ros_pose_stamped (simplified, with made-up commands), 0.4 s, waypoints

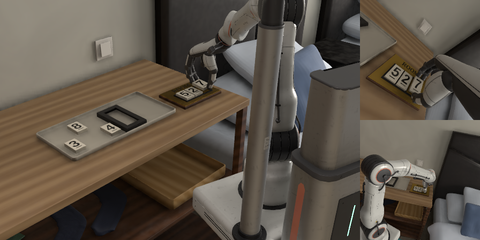R 608 -111 49, 8 -6 -100, 96 28 5, 56, tips 21 29 176, 34 105 178, 9 105 178, -14 60 79, -31 59 72. Base. Camera -770 776 785, 76 -44 -48, -49 -87 1
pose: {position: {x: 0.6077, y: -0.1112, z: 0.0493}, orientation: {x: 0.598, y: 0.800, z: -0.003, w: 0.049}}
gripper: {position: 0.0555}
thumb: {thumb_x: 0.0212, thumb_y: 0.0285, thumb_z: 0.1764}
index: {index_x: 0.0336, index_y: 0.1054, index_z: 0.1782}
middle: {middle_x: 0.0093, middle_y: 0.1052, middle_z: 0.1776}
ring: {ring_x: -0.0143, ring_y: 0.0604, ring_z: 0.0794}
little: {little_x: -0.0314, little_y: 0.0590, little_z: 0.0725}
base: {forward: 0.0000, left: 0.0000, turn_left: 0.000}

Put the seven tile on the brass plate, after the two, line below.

pose: {position: {x: 0.6060, y: -0.1116, z: 0.0429}, orientation: {x: 0.598, y: 0.799, z: -0.005, w: 0.072}}
gripper: {position: 0.0406}
thumb: {thumb_x: 0.0215, thumb_y: 0.0368, thumb_z: 0.1753}
index: {index_x: 0.0336, index_y: 0.1001, index_z: 0.1770}
middle: {middle_x: 0.0091, middle_y: 0.1015, middle_z: 0.1768}
ring: {ring_x: -0.0146, ring_y: 0.0600, ring_z: 0.0798}
little: {little_x: -0.0303, little_y: 0.0591, little_z: 0.0729}
base: {forward: 0.0000, left: 0.0001, turn_left: 0.000}
